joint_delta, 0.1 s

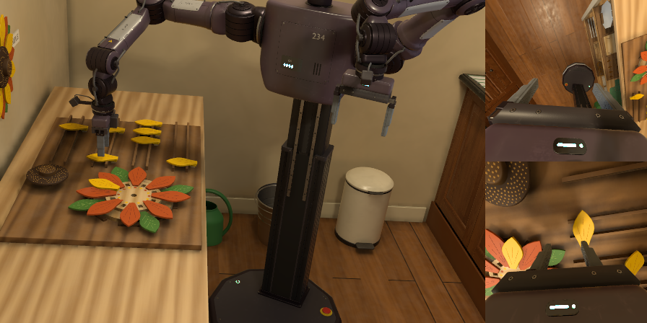R joints 76 91 -99 93 -67 -1 -21, 348 -540 98, 0 0 -100, -93 -38 0, 58. L joints -26 144 43 105 -77 45 143, 455 234 422, 0 0 -100, 0 -100 0, 110. Torso joints 859. Base. Camera 1788 412 980, -84 -29 -46, -37 92 10

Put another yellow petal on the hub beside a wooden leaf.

R485536495490520514426500 L501498500503500499501500
